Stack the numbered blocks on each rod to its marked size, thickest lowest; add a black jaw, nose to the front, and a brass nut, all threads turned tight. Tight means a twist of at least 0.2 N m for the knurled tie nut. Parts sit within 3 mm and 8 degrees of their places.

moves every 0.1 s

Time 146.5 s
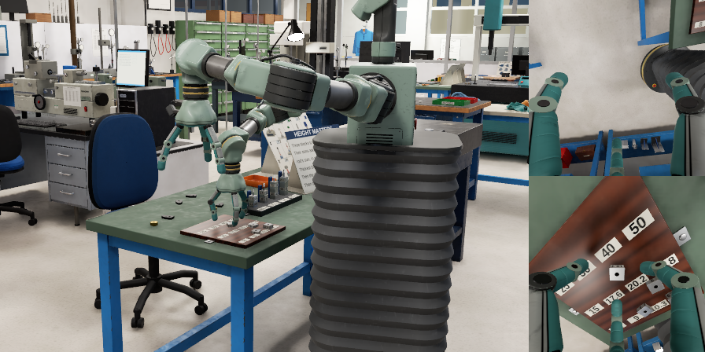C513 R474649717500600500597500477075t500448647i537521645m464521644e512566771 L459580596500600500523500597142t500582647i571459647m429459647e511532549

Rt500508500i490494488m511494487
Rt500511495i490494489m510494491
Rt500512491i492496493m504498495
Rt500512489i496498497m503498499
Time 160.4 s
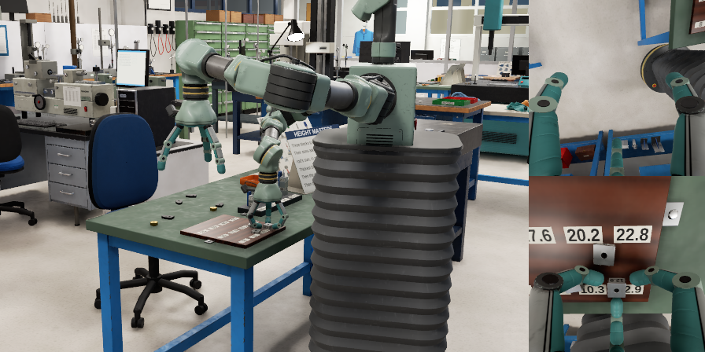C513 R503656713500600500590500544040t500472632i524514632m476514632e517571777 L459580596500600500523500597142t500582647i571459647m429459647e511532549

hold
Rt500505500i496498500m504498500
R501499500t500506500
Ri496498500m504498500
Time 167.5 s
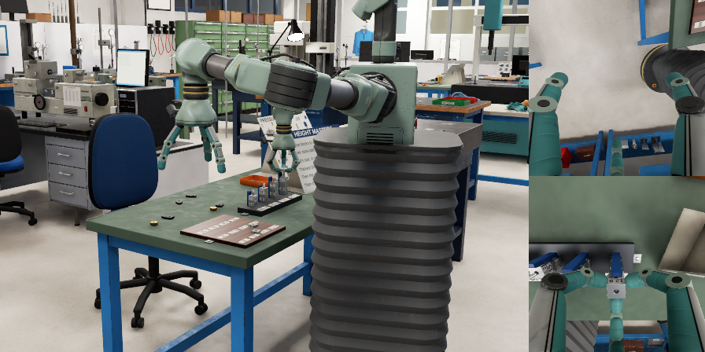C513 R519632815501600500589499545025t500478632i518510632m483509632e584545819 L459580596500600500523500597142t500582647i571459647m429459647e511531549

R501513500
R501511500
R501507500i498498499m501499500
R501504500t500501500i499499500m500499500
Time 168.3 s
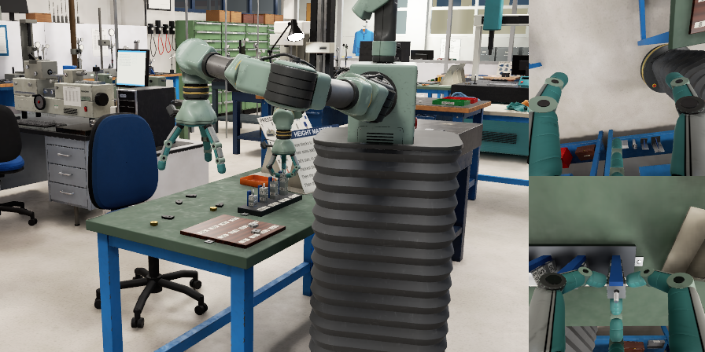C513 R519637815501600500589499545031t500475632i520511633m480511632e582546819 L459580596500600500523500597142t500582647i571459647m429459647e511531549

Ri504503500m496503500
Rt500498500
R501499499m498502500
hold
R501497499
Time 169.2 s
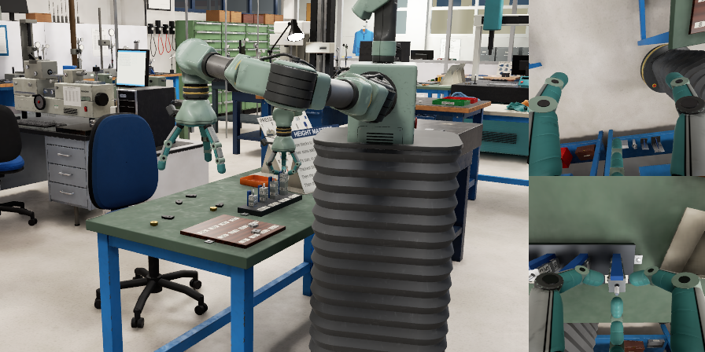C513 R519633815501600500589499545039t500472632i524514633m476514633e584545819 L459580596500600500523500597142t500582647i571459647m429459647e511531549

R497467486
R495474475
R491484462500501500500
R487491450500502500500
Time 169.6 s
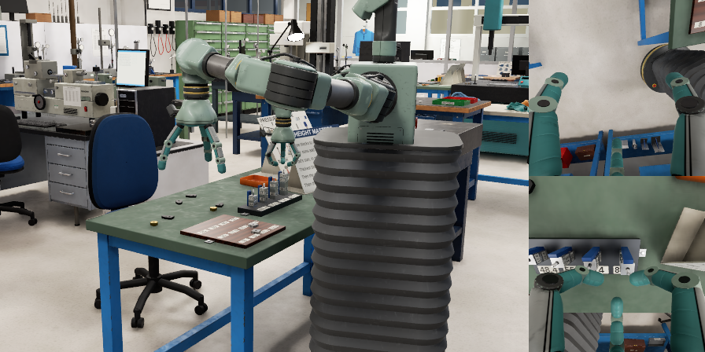C513 R518624808500600500589500545039t500472632i524514633m476514633e584543819 L459580596500600500523500597142t500582647i571459647m429459647e511531549

R485496440e464495495
R484499434500503500500e456495493
R483499431
R483499430499503500500
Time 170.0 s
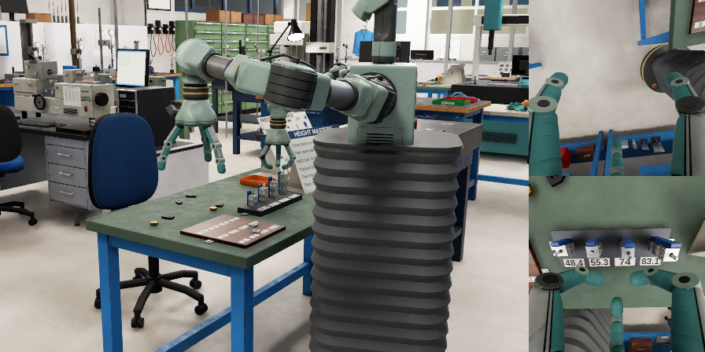C513 R512623789500600501591500542039t500472632i524514633m476514633e572542818 L459580596500600500523500597142t500582647i571459647m429459647e511532549

R484500429
R484500430499503500500
R483500430
R483500430500503500500
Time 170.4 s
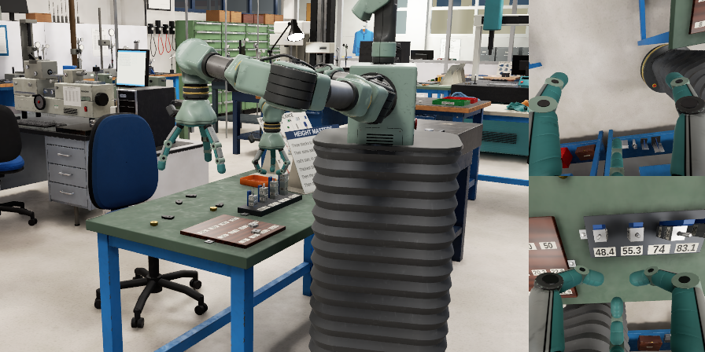C513 R506624766500600500592500540039t500472632i524514633m476514633e555543812 L459580596500600500523500597142t500582647i571459647m429459647e511532549

R483500429e437505466
R483500429500502500500e438504462
R483500430499502500500e441506459
R483499431499503501500e444507454
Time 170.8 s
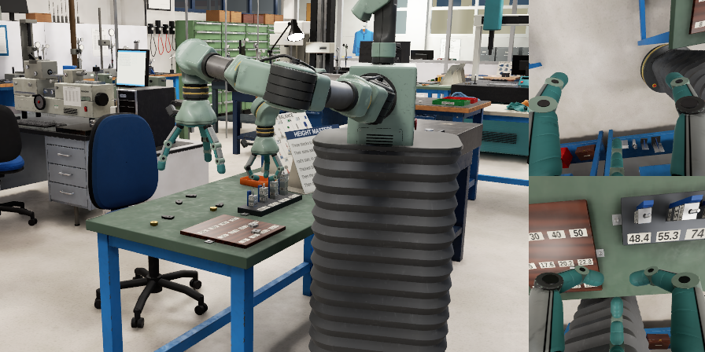C513 R501624746501600501593499538039t500472632i524514633m476514633e535544801 L459580596500600500523500597142t500582647i571459647m429459647e511532549

R484499434
R486500439500502501500
R488505448500502500500
R491510457
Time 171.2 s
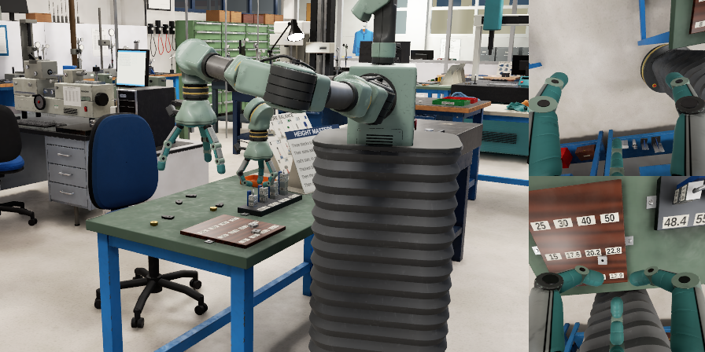C513 R495625723500600501594500535039t500472632i524514633m476514633e519546786 L459580596500600500523500597142t500582647i571459647m429459647e511532549

R494521470
R497530482
R499538492
R500541497
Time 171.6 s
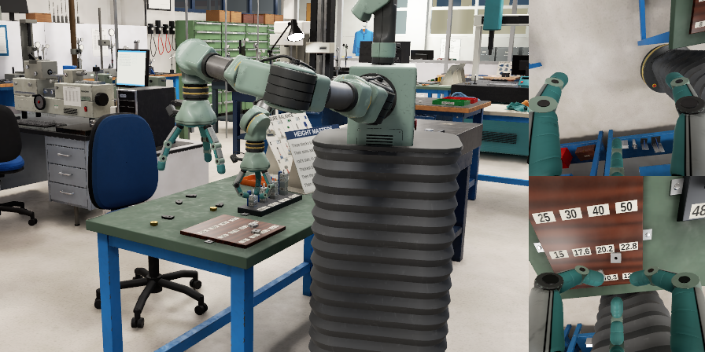C513 R493633716501600501594499534039t500472632i524514633m476514633e514553779 L459580596500600500523500597142t500582647i571459647m429459647e511532549

R501540499
R501537500
R501530501
R501522501
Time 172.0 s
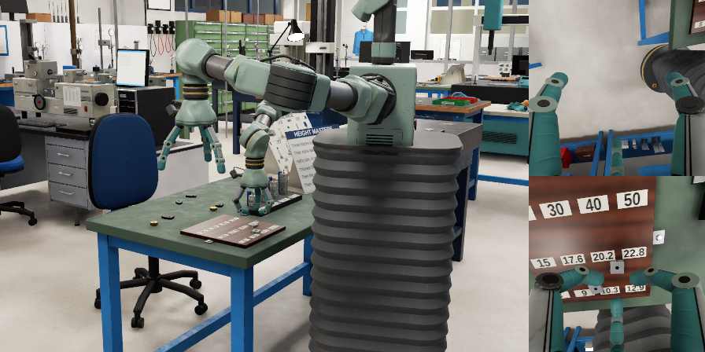C513 R492645715501600501594499534039t500472632i524514633m476514633e514562777 L459580596500600500523500597142t500582647i571459647m429459647e511532549

R502513501
hold
hold
hold
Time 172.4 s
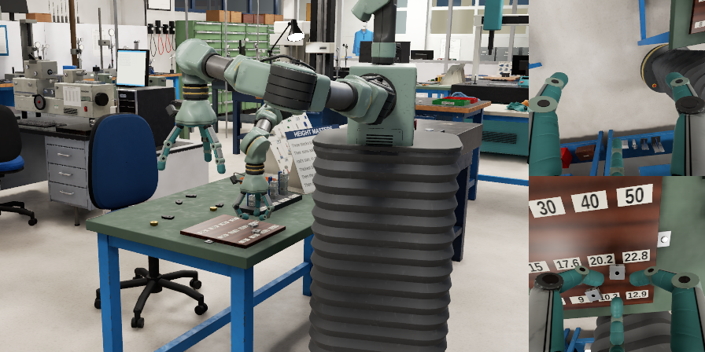C513 R493649715500600500594500534039t500472632i524514633m476514633e515564777 L459580596500600500523500597142t500582647i571459647m429459647e511532549

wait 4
R501499502
hold
hold
hold
R499503502
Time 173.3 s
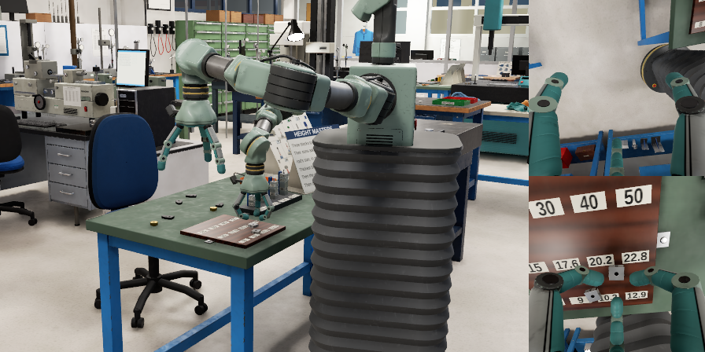C513 R492649716500600500594500534039t500472632i524514633m476514633e515564777 L459580596500600500523500597142t500582647i571459647m429459647e511532549

R497508504
R496513504
R497516504
R499515502
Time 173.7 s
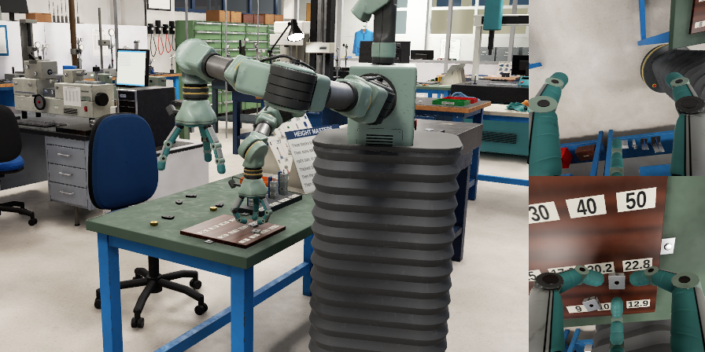C513 R491653717500600500594499534039t500472632i524514633m476514633e515566777 L459580596500600500523500597142t500582647i571459647m429459647e511532549

R501513501
hold
hold
hold
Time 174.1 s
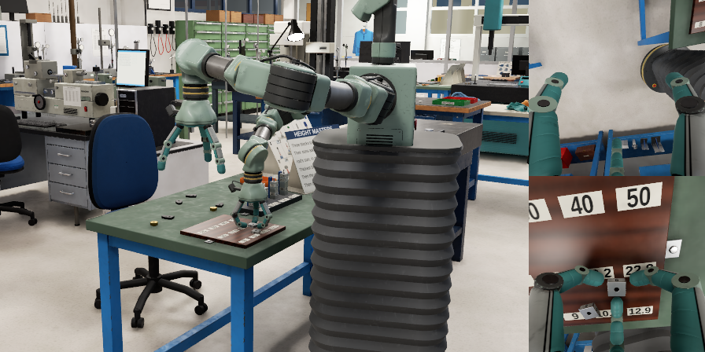C513 R491656717500600500594499534039t500472632i524514633m476514633e516569776 L459580596500600500523500597142t500582647i571459647m429459647e511532549

Rt500505500i496498500m503498500
R501499501t500506500m504497500
Ri496498500
Rt500503500i496497500m504498500
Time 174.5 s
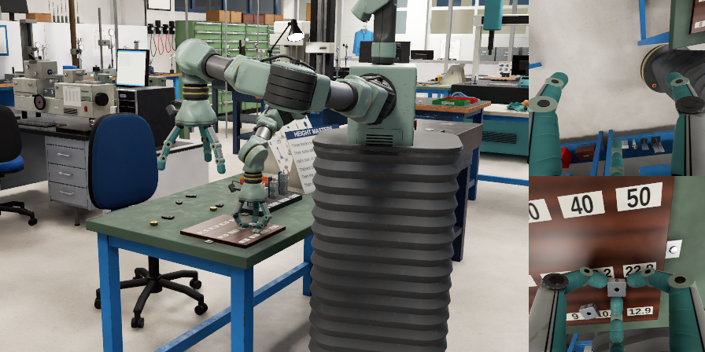C513 R491656717500600500594500534031t500477632i520512633m479512633e516569776 L459580596500600500523500597142t500582647i571459647m429459647e511532549

Rt500502500i496497500m504498500
Rt500503500i496497500m504498500
Rt500499500i499500500m501500500
Rt500501499i497498498m503499498
Rt500502498i495497497m504498497
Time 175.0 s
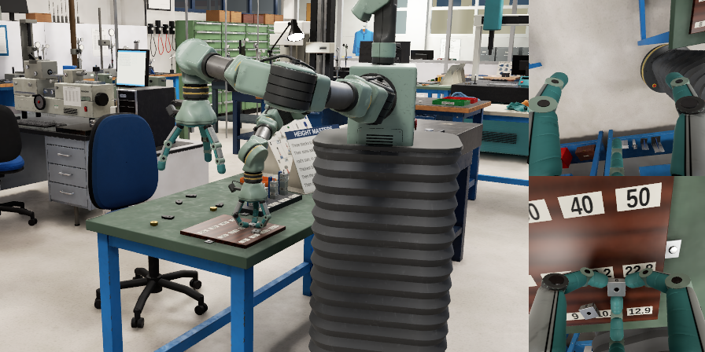C513 R491656717500600500594500534027t500478633i518510633m482510633e516569776 L459580596500600500523500597142t500582647i571459647m429459647e511532549

hold
Ri496498498m503498499
hold
hold
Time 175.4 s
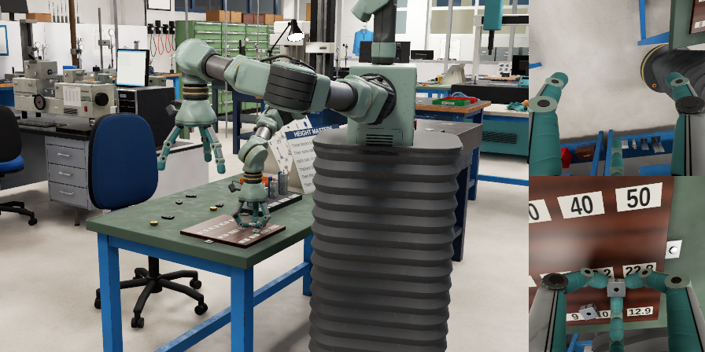C513 R491656717500600500594500534025t500478632i518510633m482510632e516569776 L459580596500600500523500597142t500582647i571459647m429459647e511532549

R501496500
R501491500
R501484501
R501476501
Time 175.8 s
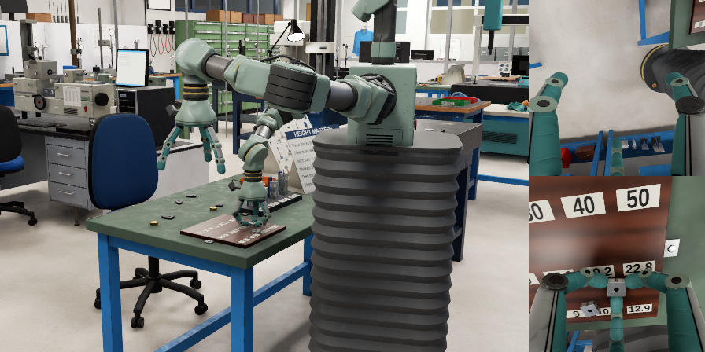C513 R491654717500600500594500534025t500478632i517510633m482510633e515568776 L459580596500600500523500597142t500582647i571459647m429459647e511532549

R501466501
R501457501
R501450501
R502448502
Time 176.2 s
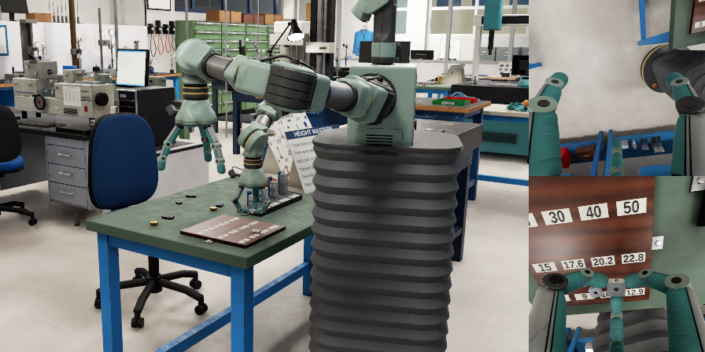C513 R491642717500600500594500534025t500478632i517510633m482510633e515560779 L459580596500600500523500597142t500582647i571459647m429459647e511532549

R503451506i497497498
R505458513
R507470526500499500500
R509481538500498500500
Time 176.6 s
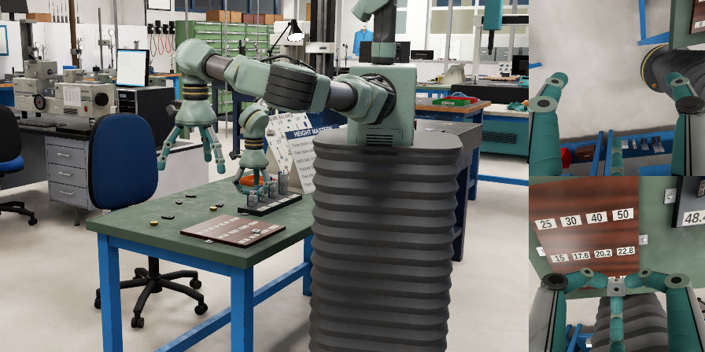C513 R492629720500600500594500535025t500478632i518510633m483510632e517550783 L459580596500600500523500597142t500582647i571459647m429459647e511532549

R513490552
R515495562500497500500
R516497568
R517498571500497500500e551491544
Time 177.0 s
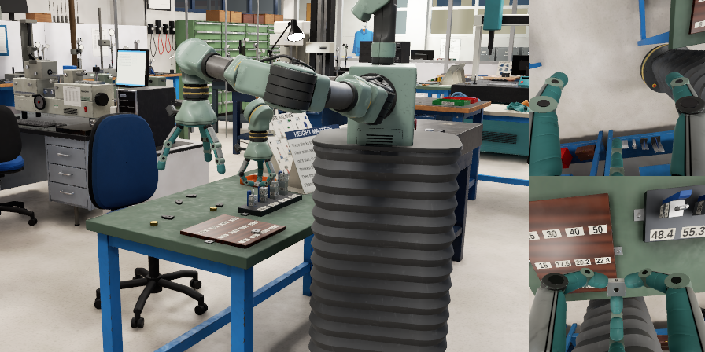C513 R495626738500600500593500537025t500478632i518510633m483510632e529547796 L459580596500600500523500597142t500582647i571459647m429459647e511532549

R518499572500497499500e554490539
R517498572500497500500e554490535
R517499572500497500500
R517498572500497500500
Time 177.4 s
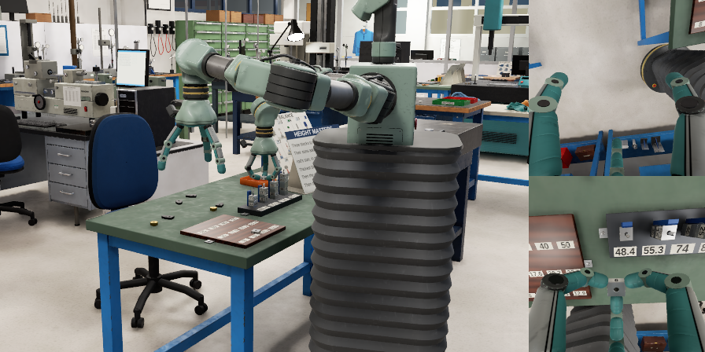C513 R501626761500600500592500540025t500478632i518510633m483510632e547544809 L459580596500600500523500597142t500582647i571459647m429459647e511532549

R518499571500497500500
R517499571501497500500
R516499566
R515499560500498500500
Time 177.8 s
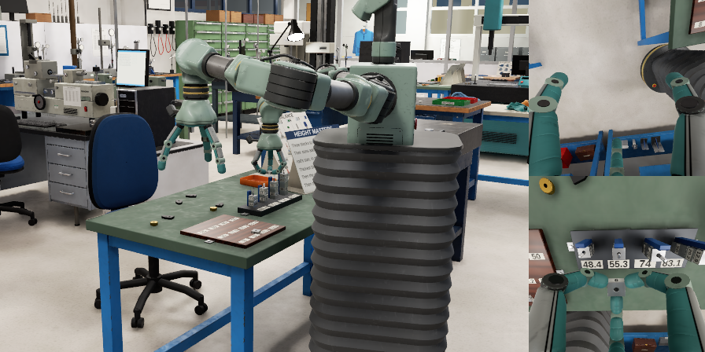C513 R505626781500600500590500543025t500478632i518510633m483510632e564543816 L459580596500600500523500597142t500582647i571459647m429459647e511532549

R513500551500498500500
R510503542
R507506529
R505509518501499500500
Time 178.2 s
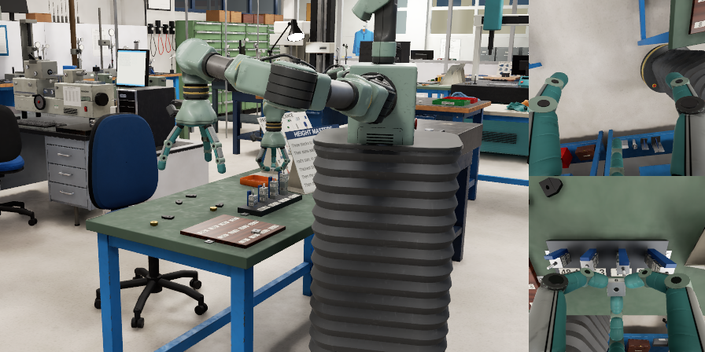C513 R509627798500600500589500545025t500478632i518510633m483510632e573544818 L459580596500600500523500597142t500582647i571459647m429459647e511532549

R503507508
R502504503
hold
hold
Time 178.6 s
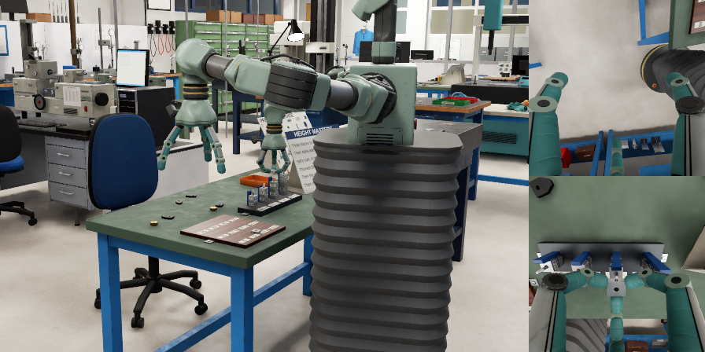C513 R510630800500600500589500545025t500478632i518510633m483510632e573544818 L459580596500600500523500597142t500582647i571459647m429459647e511532549

hold
hold
hold
hold
R501499498
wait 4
R501499500499502500500
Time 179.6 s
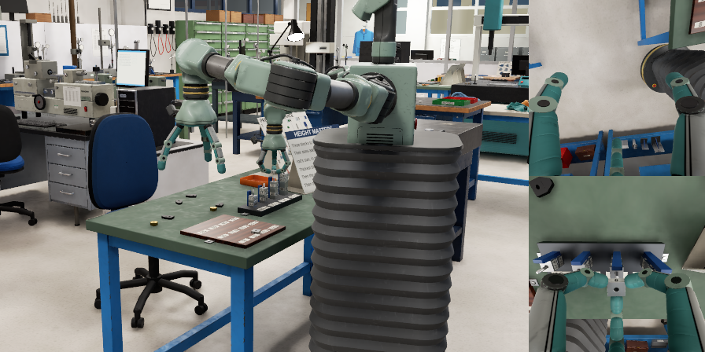C513 R510630800500600500589500545025t500478632i518510633m483510632e573544818 L459580596500600500523500597142t500582647i571459647m429459647e511532549

R501501500499505500500
R501502501499506499500
R501502501500506499500
R500503500500505500500i497497498m502498498
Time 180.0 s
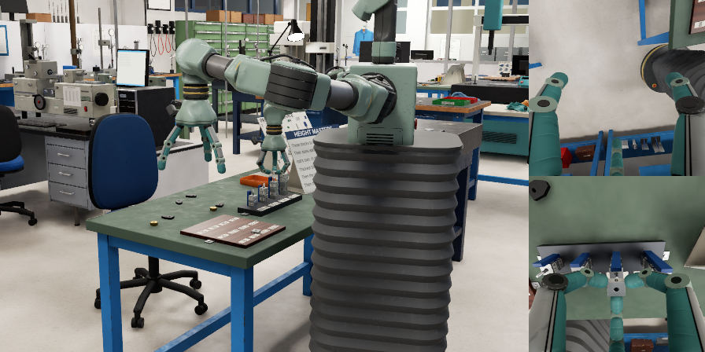C513 R510630800501600499591500541025t500478632i518510633m483510632e573545818 L459580596500600500523500597142t500582647i571459647m429459647e511532549

R501504500500503500500
R501505500
R501504500
R501503499
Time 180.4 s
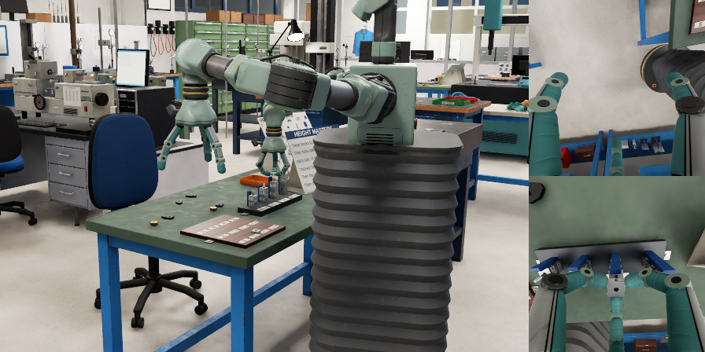C513 R510632800501600499592499538025t500478632i518510632m483509632e572546818 L459580596500600500523500597142t500582647i571459647m429459647e511532549

hold
hold
hold
hold
R501503500
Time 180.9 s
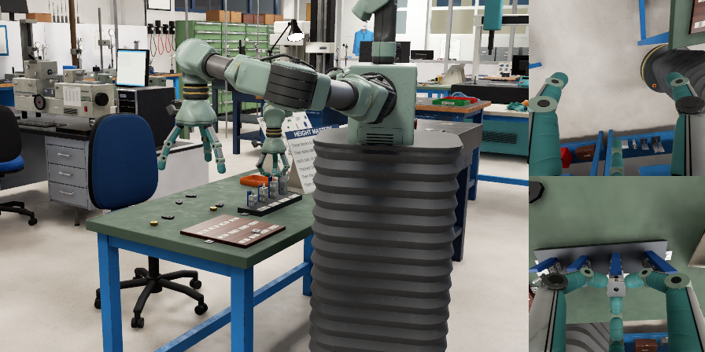C513 R510633800501600499592499538025t500478632i518510632m483509632e572546818 L459580596500600500523500597142t500582647i571459647m429459647e511532549

R501507500
R501510500
R501510500
R501509500
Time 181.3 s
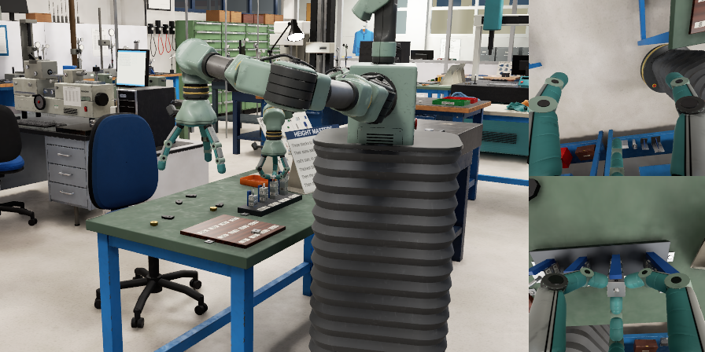C513 R510636800501600499592499538025t500478632i518510632m483509632e571547818 L459580596500600500523500597142t500582647i571459647m429459647e511532549

R501507500t500502500i498498499
Rt500501500i499499500m501499500
Rt500499500i501500500m499500500
Rt500498500i502501500m498501500
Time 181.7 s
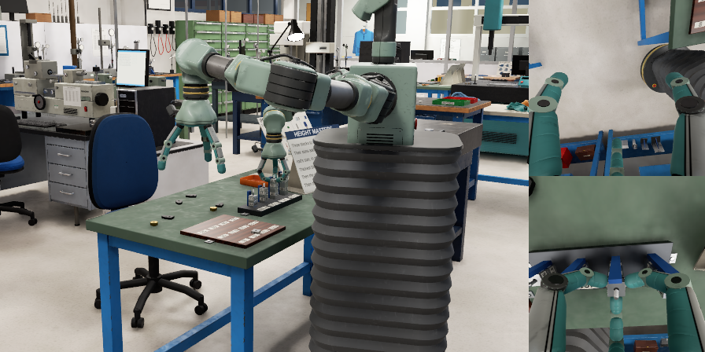C513 R510638800501600499592499538026t500477633i518510633m482509632e571548817 L459580596500600500523500597142t500582647i571459647m429459647e511532549

Rt500496499i503502499m497502499
Rt500495500i504502500m496502500
Ri505503500m496503500
R501499499t500498500i503502500
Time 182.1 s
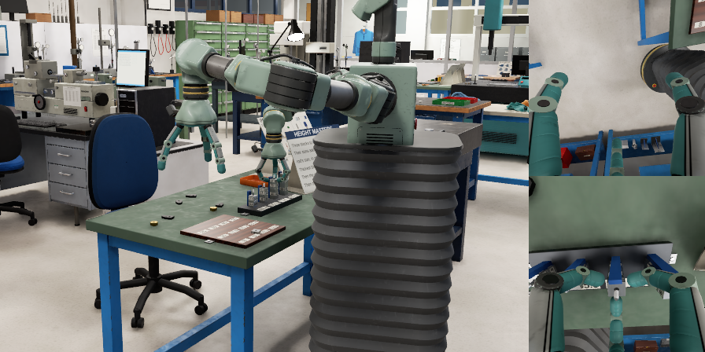C513 R510638800501600499592499538036t500473632i522512633m478512632e571548817 L459580596500600500523500597142t500582647i571459647m429459647e511532549

hold
hold
R501498500
R501491500
R501482499e500491501
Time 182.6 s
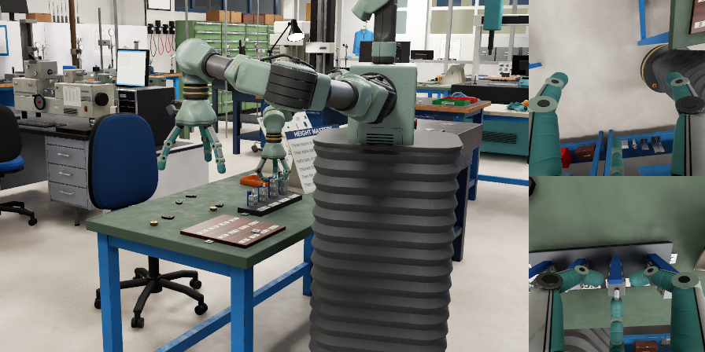C513 R510637800501600499592499538039t500472632i524513632m477513632e571548817 L459580596500600500523500597142t500582647i571459647m429459647e511532549

R501472496e504487500
R500466492501499501500e502484500
R499470481e496488499
R497477469501497501500
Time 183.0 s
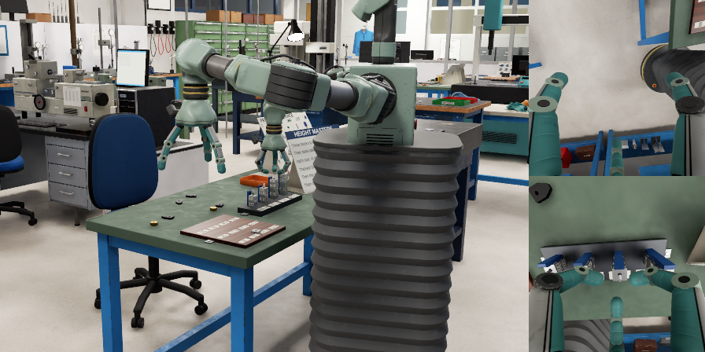C513 R509628798500600500592500539039t500472632i524513632m477513632e572543818 L459580596500600500523500597142t500582647i571459647m429459647e511532549

R494487454500496500500
R492493443500495500500
R491498434500495500500
R491499429500494500500
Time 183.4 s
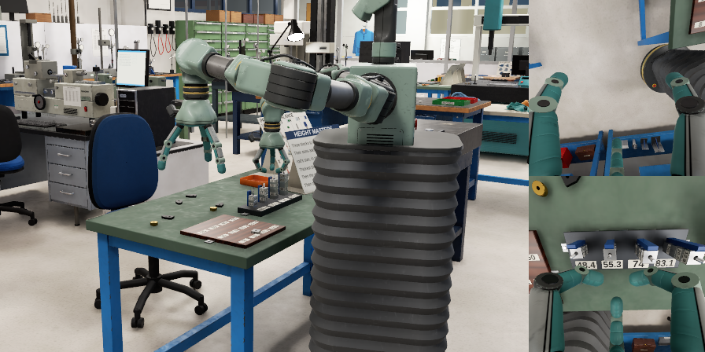C513 R507626782500600500590500543039t500472632i524513632m477513632e564542816 L459580596500600500523500597142t500582647i571459647m429459647e511532549

R491500427499494500500
R492500426499494500500e444503475
R492500426499494500500e442502471
R492500426500494500500
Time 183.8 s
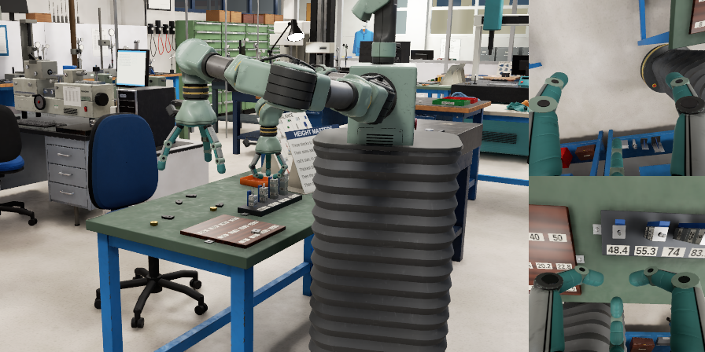C513 R503626758500600500587500549039t500472632i524513632m477513632e547543809 L459580596500600500523500597142t500582647i571459647m429459647e511532549

R491500426500494500500
R491500426499494500500
R491500426499494500500
R491500427499494500500
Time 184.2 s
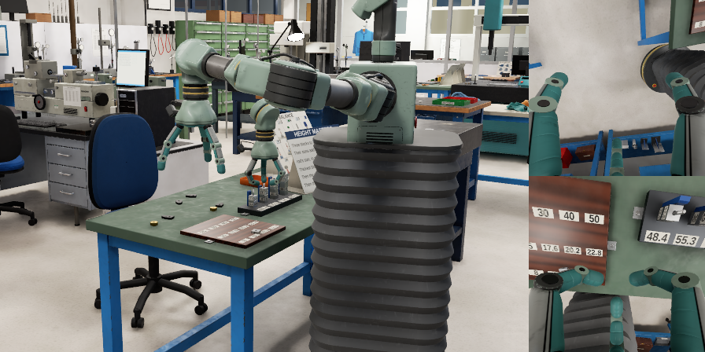C513 R500626735500600500584499555039t500472632i524513632m477513632e528545795 L459580596500600500523500597142t500582647i571459647m429459647e511531549

R492500428500494500500
R492500430500494500500
R493501437500494501500
R494504445499495501500
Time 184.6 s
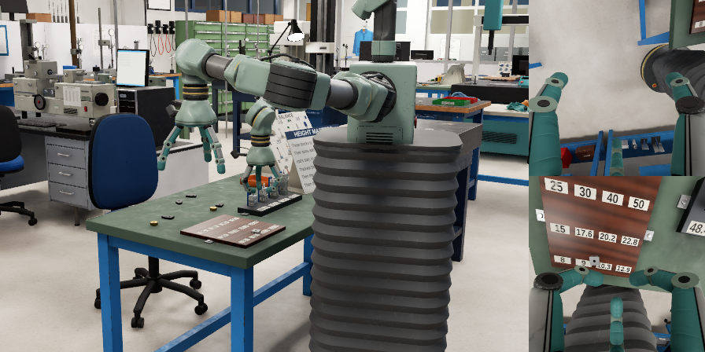C513 R497627715501600501580499560039t500472632i524513632m477513632e513548777 L459580596500600500523500597142t500582647i571459647m429459647e511531549

R496513458
R498523471499498500500
R499533484
R500539492
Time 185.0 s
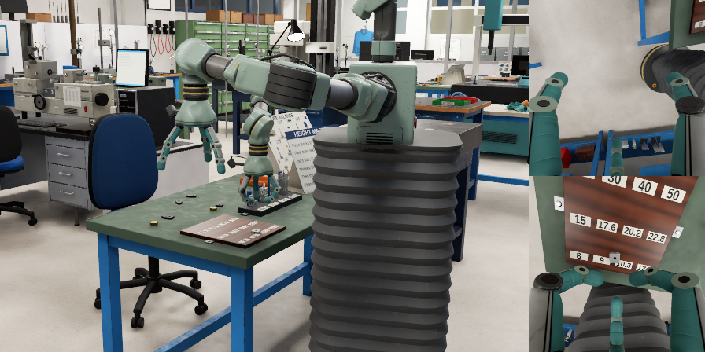C513 R495633701501600500578499563039t500472632i524513632m477513632e507553767 L459580596500600500523500597142t500582647i571459647m429459647e511531549

R501540497
R502538500
R502531501
R501523501
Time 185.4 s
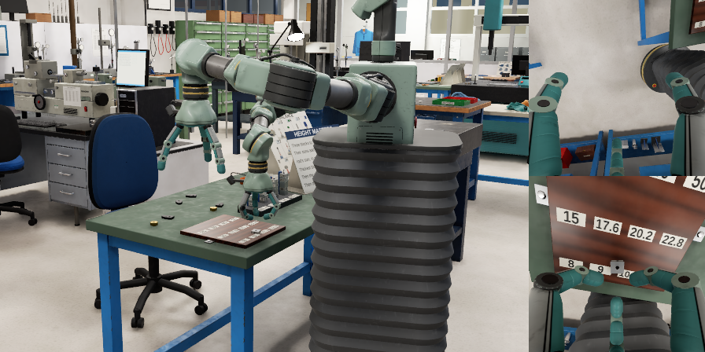C513 R495645700501600500578499563039t500472632i524513632m477513632e508562765 L459580596500600500523500597142t500582647i571459647m429459647e511531549

R501513501
hold
hold
hold
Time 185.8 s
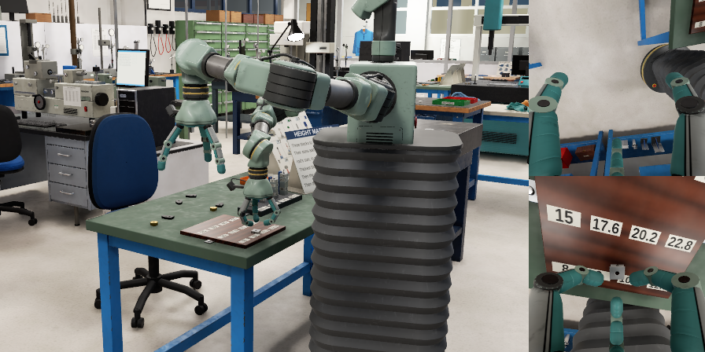C513 R495649700500600500578500563039t500472632i524513632m477513632e508565764 L459580596500600500523500597142t500582647i571459647m429459647e511531549

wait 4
R501499501
hold
hold
R503492501
R505485500
R508475499
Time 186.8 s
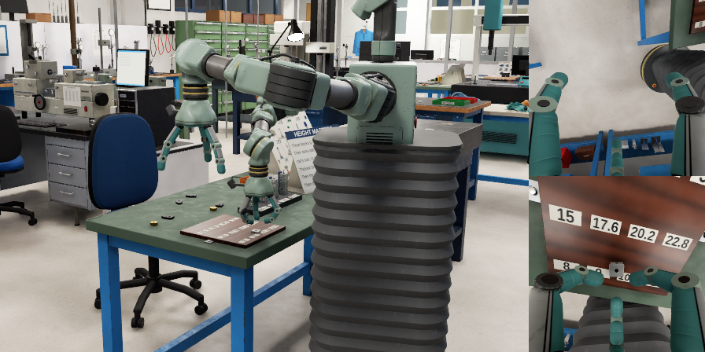C513 R496647700500600500578500563039t500472632i524513632m477513632e508564765 L459580596500600500523500597142t500582647i571459647m429459647e511531549

R509469498
R510467497
R509468498
R508474498
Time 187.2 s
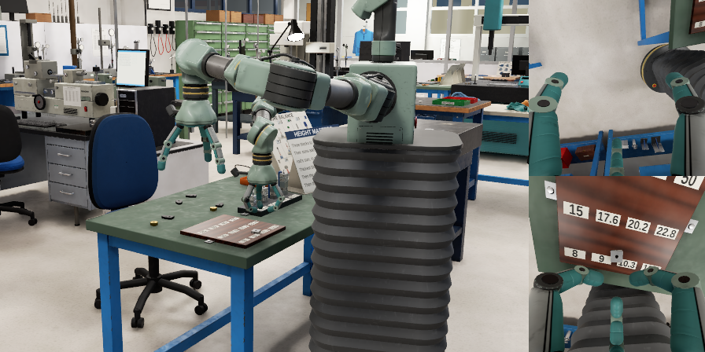C513 R498638699500600500578500563039t500472632i524513632m477513632e507558765 L459580596500600500523500597142t500582647i571459647m429459647e511531549

R507480499
R506490499
R504497500
hold
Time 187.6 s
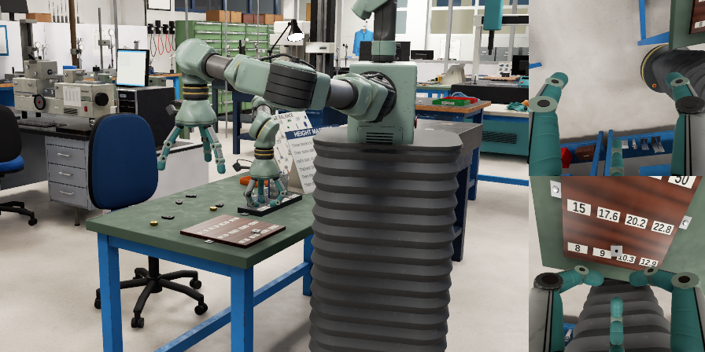C513 R500634698500600500578500563039t500472632i524513632m477513632e507555766 L459580596500600500523500597142t500582647i571459647m429459647e511531549

R502501500
hold
hold
hold
R496499503
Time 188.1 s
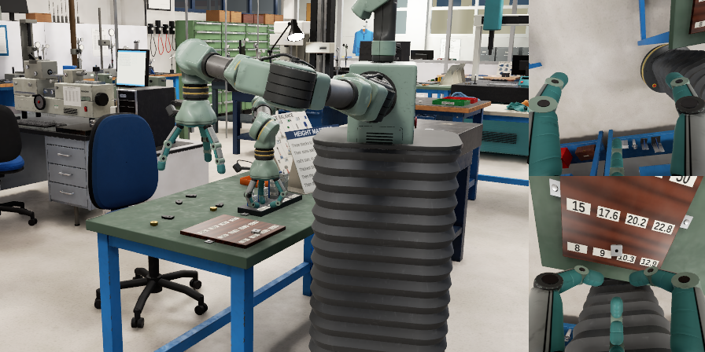C513 R500634698500600500578500563039t500472632i524513632m477513632e507555765 L459580596500600500523500597142t500582647i571459647m429459647e511531549

R491501505
R488506506500501500500
R489512505
R493520503
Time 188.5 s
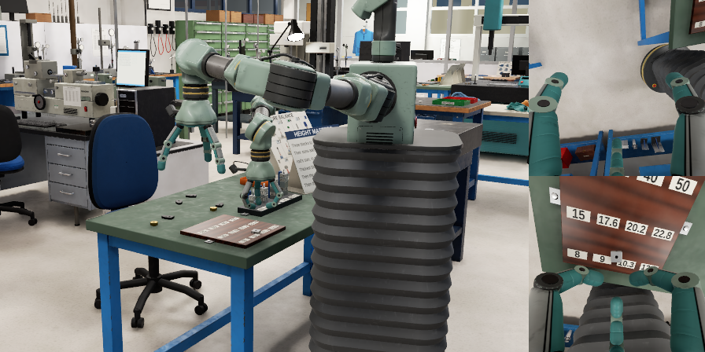C513 R496636700501600500578499562039t500472632i524513632m477513632e507556766 L459580596500600500523500597142t500582647i571459647m429459647e511531549

R497526502
R500529501
R501527501500500501500
R501522501
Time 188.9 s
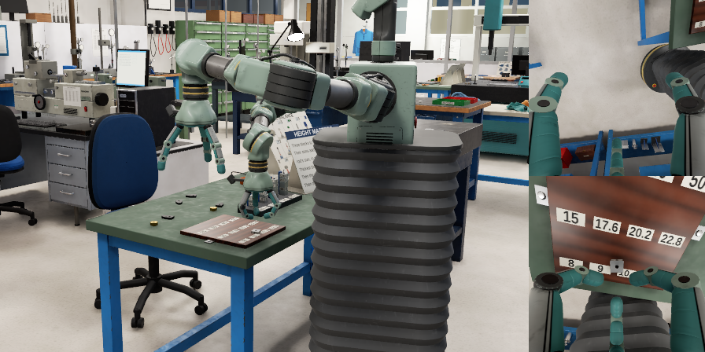C513 R495645700501600500578499562039t500472632i524513632m477513632e508562765 L459580596500600500523500597142t500582647i571459647m429459647e511531549

R501516501
hold
R501504500
hold
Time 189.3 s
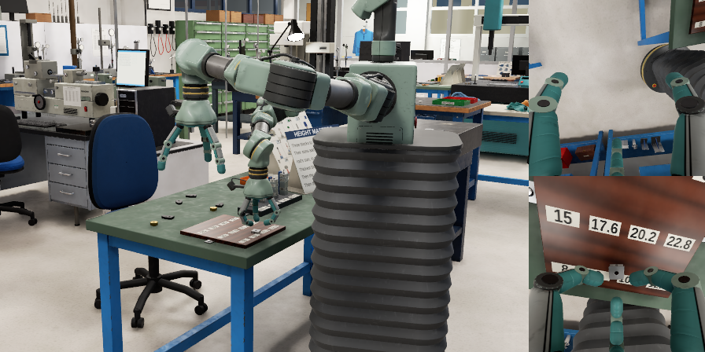C513 R495649700500600500578500562039t500472632i524513632m477513632e508565764 L459580596500600500523500597142t500582647i571459647m429459647e511531549

hold
hold
R499503502
R496508503
R495513503
